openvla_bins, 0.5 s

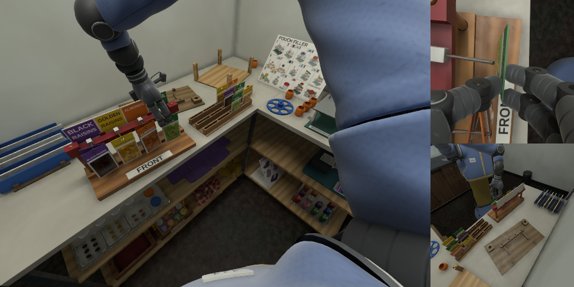R -206 -94 686, 17 60 78, 64 54 -55, 0, tips 0 -10 176, 15 11 177, -15 9 178. Base. Camera 634, 0 -68 -73

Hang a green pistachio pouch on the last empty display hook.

120 123 134 127 126 126 0 128 128 128 128 128 128 128 128 128 128 128 128
